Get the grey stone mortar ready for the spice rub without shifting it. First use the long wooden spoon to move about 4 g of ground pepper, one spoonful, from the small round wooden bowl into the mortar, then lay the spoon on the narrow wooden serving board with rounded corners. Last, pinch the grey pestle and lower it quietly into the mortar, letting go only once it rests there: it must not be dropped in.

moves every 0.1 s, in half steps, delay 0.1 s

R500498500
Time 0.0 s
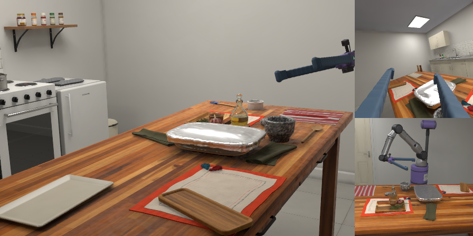C513 R614554685413507451455532583190e702452685

R501502502504498499500
R505510507509496495481
R512524515515492488500
R519540523523486481479
R525552533532482476500
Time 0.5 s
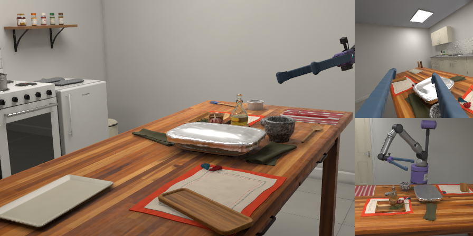C513 R617558688417517447453528584166e701450684

R529560538539480473480
R532564541540480470500
R532564546542480470480
R532564546542480470500
R533564543542480470481
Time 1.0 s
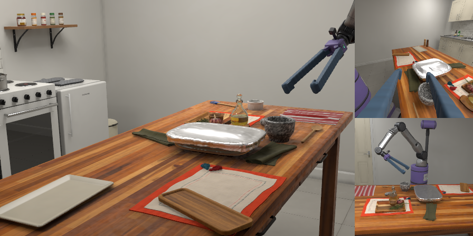C513 R625575699437555445441512580117e694444678

R534564545544480469500
R534564547543478467480
R535562545543478467500
R534564547543480467480
R537562544543480467500
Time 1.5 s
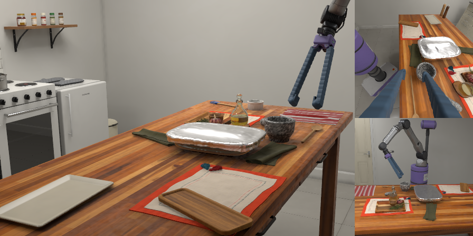C513 R635594712467586463427502569076e683436669

R538562546543478467481
R534556545542480470500
R528548541539482473500
R520536531531484480500
R511522519520490486500
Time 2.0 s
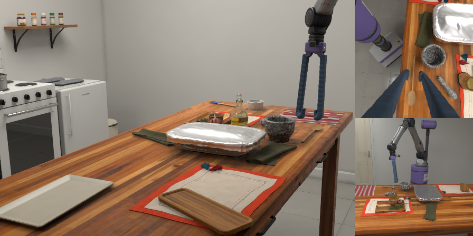C513 R643609724493599490416500555047e672430658

R505510509512496491500
hold
hold
hold
R502498499
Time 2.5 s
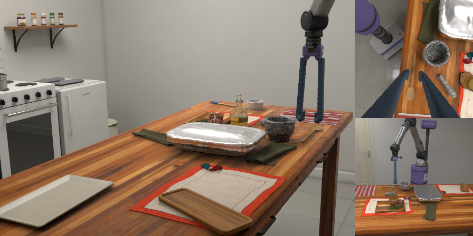C513 R644612727500600500414500551047e668428655

hold
R502498499
R502496499
hold
hold
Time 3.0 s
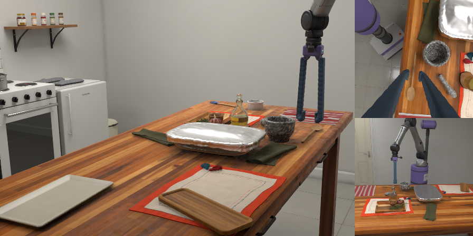C513 R645612727500600500414500551047e668428655

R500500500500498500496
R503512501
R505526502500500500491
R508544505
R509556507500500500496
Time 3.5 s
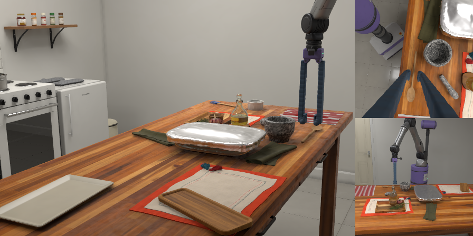C513 R646616727500600500414500550034e668430657

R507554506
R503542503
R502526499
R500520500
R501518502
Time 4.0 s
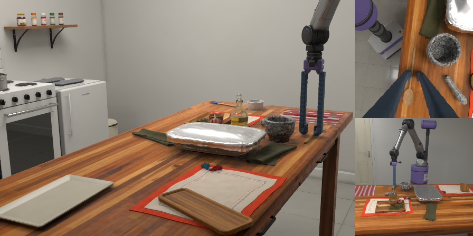C513 R647628728500600499414501550030e667436665

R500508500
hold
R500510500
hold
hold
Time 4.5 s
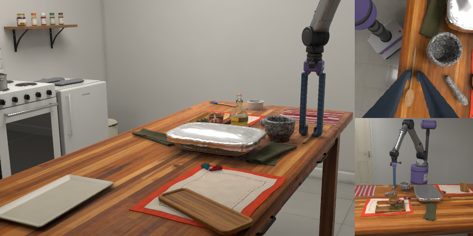C513 R647628728500600500414500550030e666437666

R500506500
R500502500
R502496495
R503494490500502500500
R504494488
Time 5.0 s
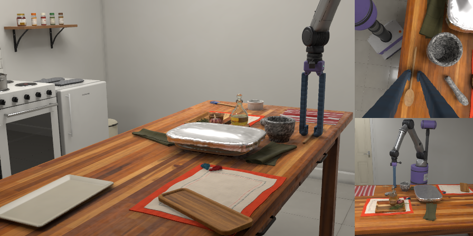C513 R647628727500600500414500550030e667436665

R504498488
R504502492
R501502497
hold
hold
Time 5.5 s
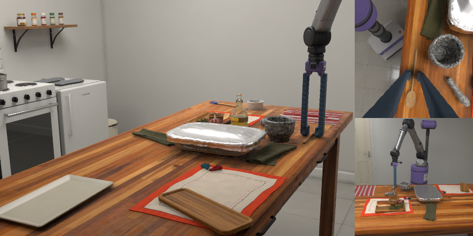C513 R648628725500600500414500551030e667435664

R499502498500500500490
hold
R500500500
hold
R500500500500500500490
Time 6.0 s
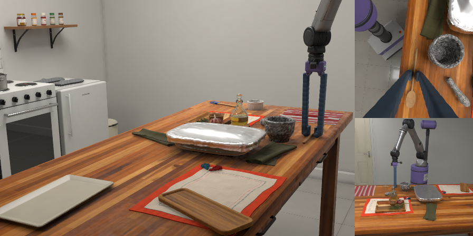C513 R648628725500600500414500551020e667435664

R500500500500500500490
R500500500500500500490
hold
hold
hold
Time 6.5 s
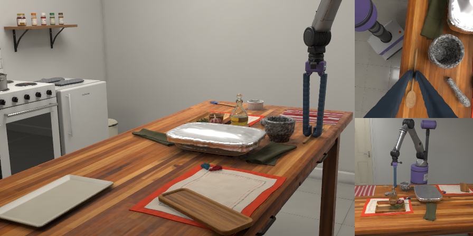C513 R648628725500600500414500551009e667435664

hold
hold
R500492500
R500482500
R498464501
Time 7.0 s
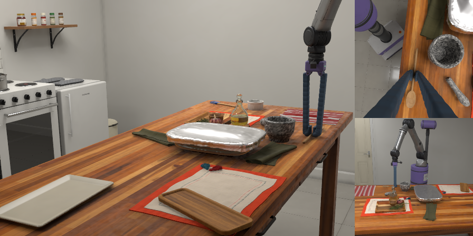C513 R648628725500600500414500551008e667435664

R495446504500502500500
R491426503498502501500
R485410506499502503500
R477398508497502503500
R470392511495504504500
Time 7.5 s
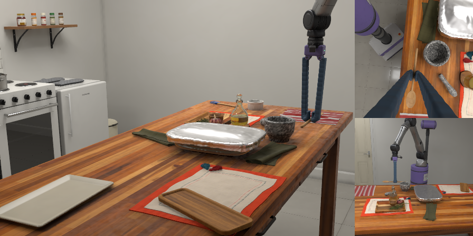C513 R645609726499600500415499552008e669427655

R462390514496506506500
R456390514496506508500
R449394517495506508500
R438402523495508510500
R427414527493508511500
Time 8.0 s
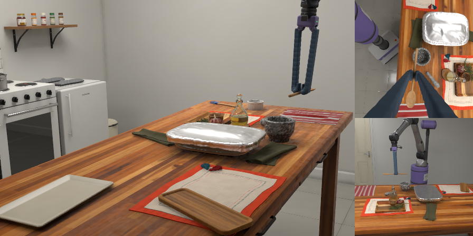C513 R633579731493600497418496557008e671421644

R417424528492510514500
R405438533493512515500
R400446535494512517500
R393456535494512519500
R390462538492514520500
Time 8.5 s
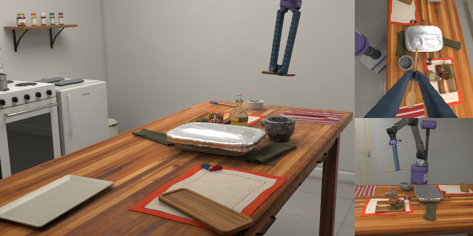C513 R608560739482598493425491566008e666425649

R389466539492516520500
R389468541493514522500
R389470541495514521500
R387470541495516521500
R385470540493516522500
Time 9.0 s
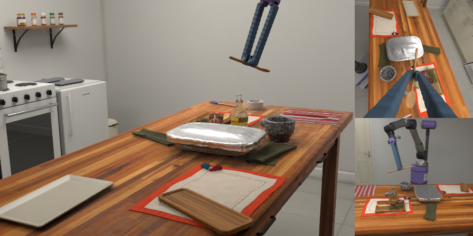C513 R578551749467594489436486576008e657436662

R387472539493516522500
R387478541493514522500
R387486539493514522500
R390504538495516521500
R396522536495514521500
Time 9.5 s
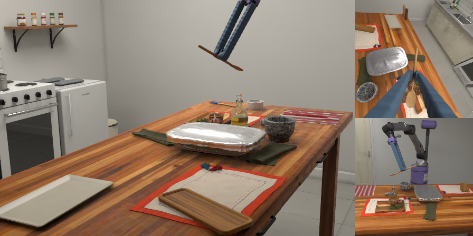C513 R547546760452587488449484584008e647453674

R406544534494512519500
R414568534495512517500
R429588528497512514500
R446596522498510511500
R460602519499508509500
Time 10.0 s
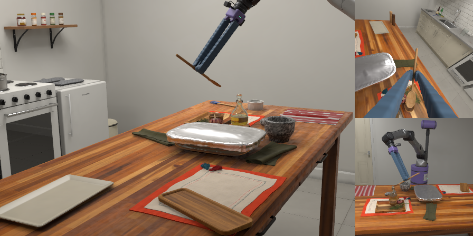C513 R524562767441580489460483590008e638470683

R469600515500506506500
R480582509499506504500
R490564508
R497542503
R498522501
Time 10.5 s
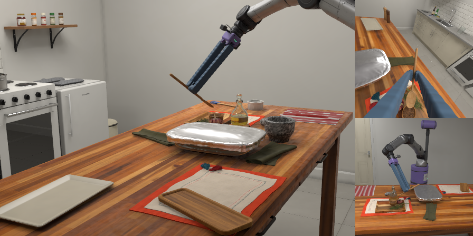C513 R517585770437577490464482591008e634480688

R500506500
hold
hold
hold
R508494504496498506500
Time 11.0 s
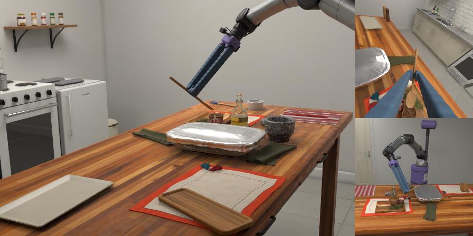C513 R517587770437577490464482592008e634481688

R515490507492496514500
R527484516486494520500
R535482519480492527500
R538484522477492530500
R538488522478492532500
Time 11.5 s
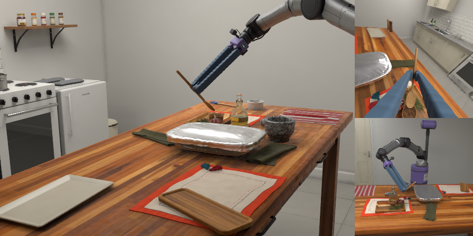C513 R523584773427565479462487592008e641490696

R535498519482494528500
R530512517486496524500
R523516511490498519500
R516522509
R510524503500500500500
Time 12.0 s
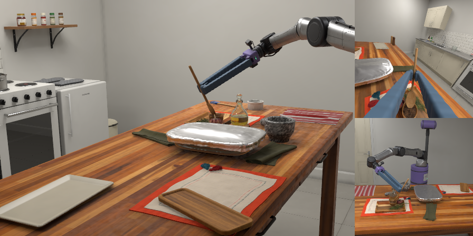C513 R531586778417547469461491592008e651517708

R500522500505500492500
R494522496511500483500
R491522493513500478500
R488524491514500476500
R486522490516500473500
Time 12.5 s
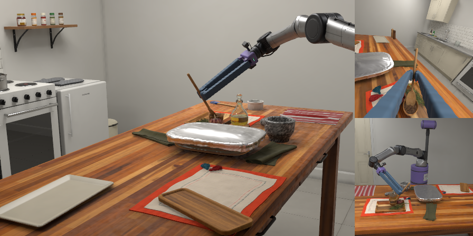C513 R530593777423557473460489591008e648514707

R485520488518500472500
R486520490518502472500
R486520492516502475500
R488520491516500475500
R488522491516500475500
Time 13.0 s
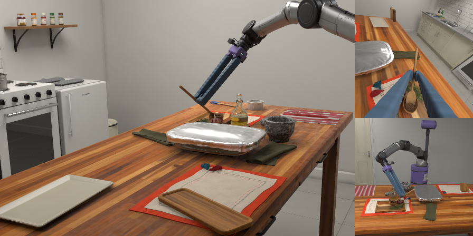C513 R527599775436575481457486589008e638498698

R486520490516500475500
R488520491516500475500
R488522491516502475500
R488520491516502475500
R488520491516500475500
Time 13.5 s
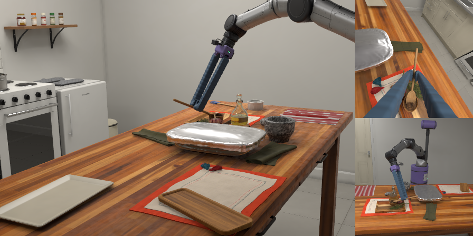C513 R523607772457590494453483587008e626492689

R489520493516500475500
R491520493516500475500
R493516492517500477500
R493512494515500477500
R494506496514502480500
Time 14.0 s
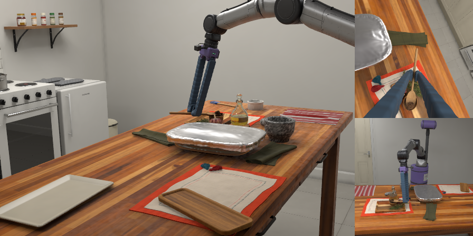C513 R520612771478597508449482584008e612493680

R495502498511502483500
R497494497508500486500
R499490498507500491500
R501488497504500494500
R499488498
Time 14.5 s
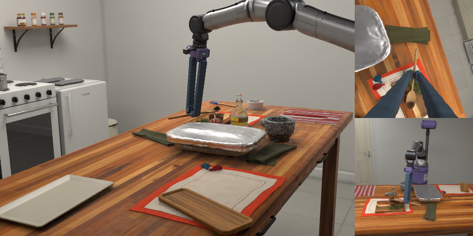C513 R519612770491598517447481583008e602499674

hold
hold
hold
hold
hold
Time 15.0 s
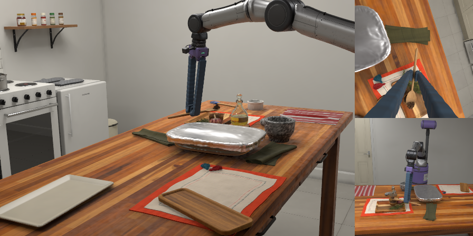C513 R519611770492598517447481583008e602500674

R501492496
R500486487
R500476477
R501470468499500498500
R504464454
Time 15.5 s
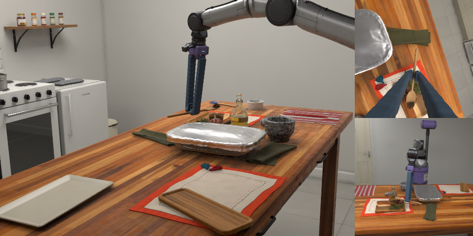C513 R518608766492598517447481583008e602494672

R508462442497498499500
R517458430
R523462428495500498500
R533470426494500496500
R537476427
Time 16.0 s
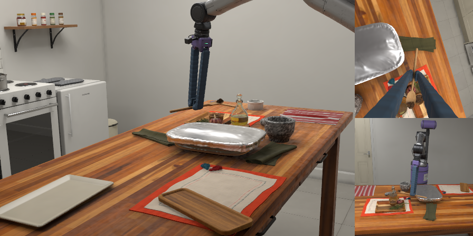C513 R522599749492598516446482582008e606472660

R543478425495498498500
R548482427
R554490431494500496500
R556490433494500496500
R557492434
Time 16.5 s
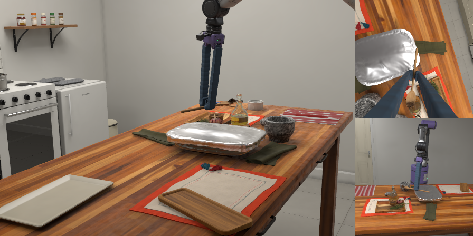C513 R535595728493599514445484582008e615450648

R559494436494500496500
R563498439
R563500441
R566500442495498498500
R567500445
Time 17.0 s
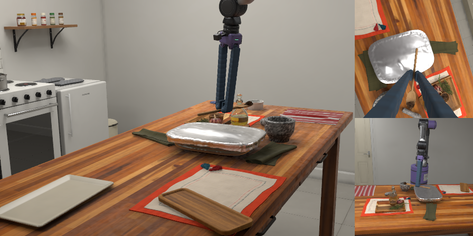C513 R551595711493599513444486582008e626435637

R571504450496500495500
R571504450496500495500
R569502456
R565504461497500497500
R554502467
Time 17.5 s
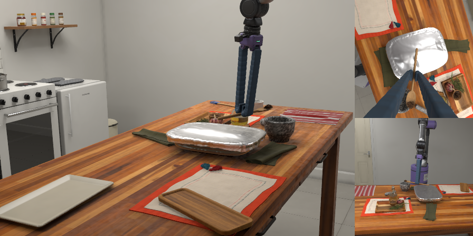C513 R570597697494599511444487582008e637425629

R542502476496500495500
R530502483
R518500491
R509498497
R504496499
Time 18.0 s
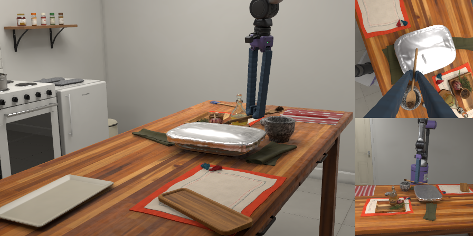C513 R579598692496599509443490582008e642421626

hold
hold
hold
R502496499498500505500
R504492501493500509500
R508486504487500517500
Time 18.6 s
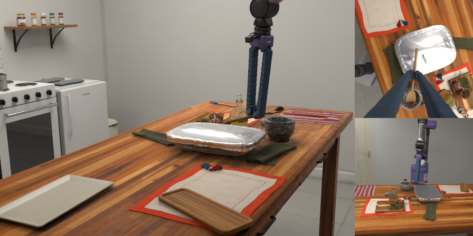C513 R579598692495600509444490582008e643421626

R507482506483500523500
R509478507480500527500
R512476509480500527500
R512474509479500529500
R512472509479500529500
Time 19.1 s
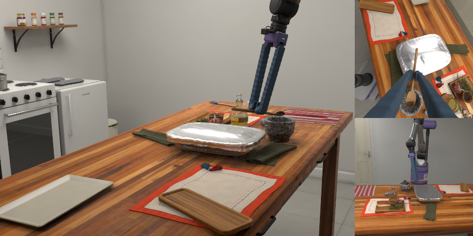C513 R581593693474596493446491583008e655420634

R513470512479500531500
R515472512479500531500
R517472513479500531500
R519474517479498529500
R521474518479498529500
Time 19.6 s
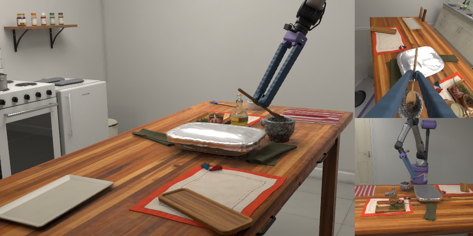C513 R585586696448582476448492585008e668424649

R524476519479500529500
R528476518479500531500
R530480519479500531500
R531482521479500529500
R530486519480500527500
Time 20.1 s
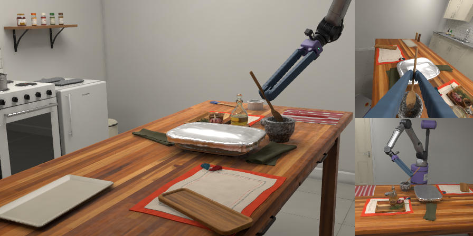C513 R592579702428558462450494586008e680437670

R523490515484500521500
R514494510490500514500
R505496502496500508500
R502498499
hold
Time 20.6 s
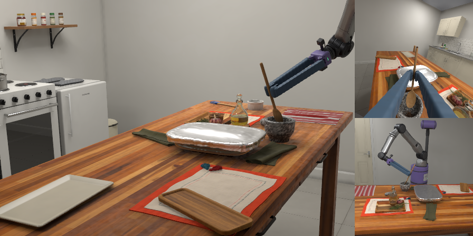C513 R597577705419540456451496587008e687450683

hold
hold
hold
R497498499
hold
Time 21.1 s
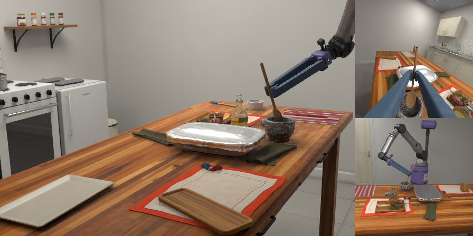C513 R597577705419540457451496587008e687450683

hold
R500498500
hold
hold
R497490499
R497478497
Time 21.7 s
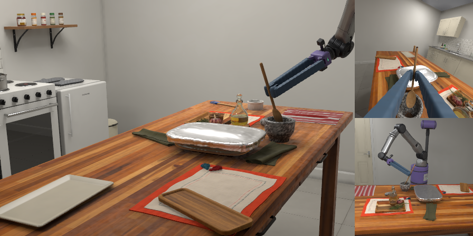C513 R597577705419540457451496587008e687450683

R492464490502498499500
R487456481502496499500
R479454465504492499500
R469458445508488497500
R461470423514482497500
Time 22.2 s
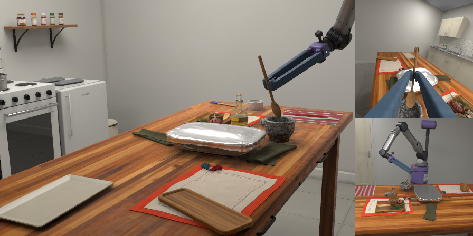C513 R594568701421542455449494586008e684443676

R457486405518476496500
R453500396521474494500
R451506390521472494500
R454510385521472494500
R453514389523472494500
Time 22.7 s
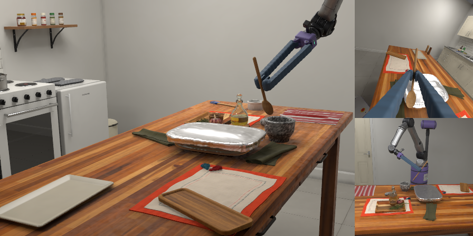C513 R581565675433554448431483571008e672430658

R455516389523472494500
R454518391521472494500
R454520393522474496500
R458520396520474497500
R461520399520476497500
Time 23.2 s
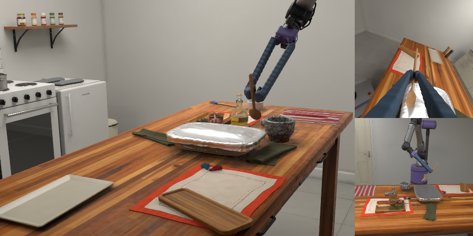C513 R568571644452569446414475545008e658420636

R461522406519478495500
R461522406518478496500
R463522409516478498500
R463522411516478498500
R465522411516478498500
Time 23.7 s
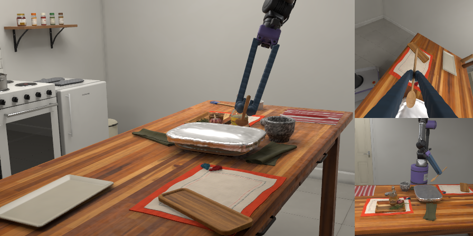C513 R557578617468581452405473519008e648415617

R463524411516480498500
R464524413518480498500
R469520426514482497500
R484508461
hold
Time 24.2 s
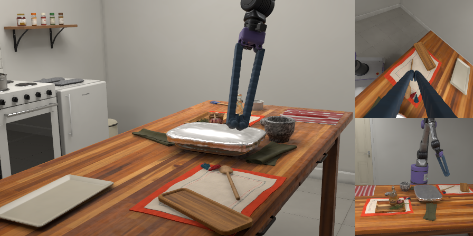C513 R547585593481590462403477494000e638415601

hold
R503496501499500503500
hold
hold
R502498499500500500500
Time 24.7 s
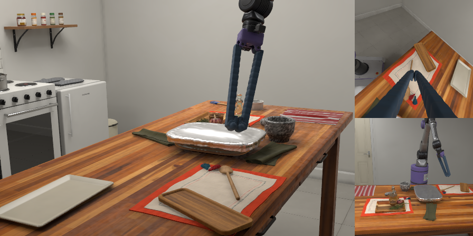C513 R546586592480590461403476494000e638415601

R502510499503500497500
R500522500509500490511
R498542501516502486500
R496560499523504481521
R492572501529506481500
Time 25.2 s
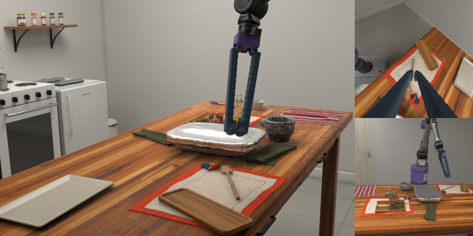C513 R546591593486593467402483493011e633417599

R489576500534506483509
R489570500532506488500
R487560500528506494500
R492544501520504497500
R496526499513502500500
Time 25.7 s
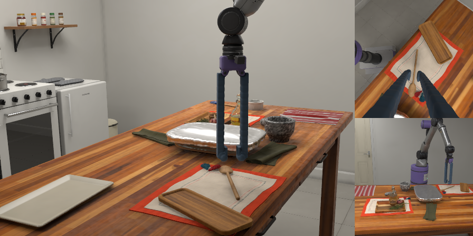C513 R543611593500600494400499496030e616426588

R498508501
hold
hold
R503498501
hold
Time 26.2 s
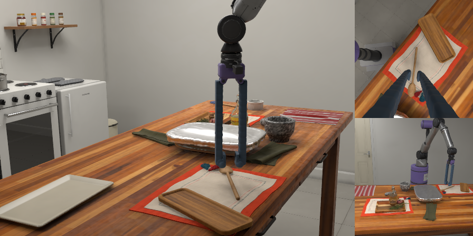C513 R542615593500600500400500497030e613427585

R505498502
hold
hold
hold
R502506499
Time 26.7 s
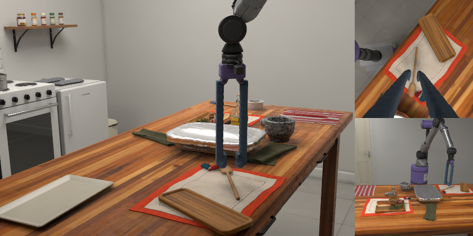C513 R542615593500600500400500497030e613427585

R503518501500500500496
R503532503
R505540502
R503536501
R502528499
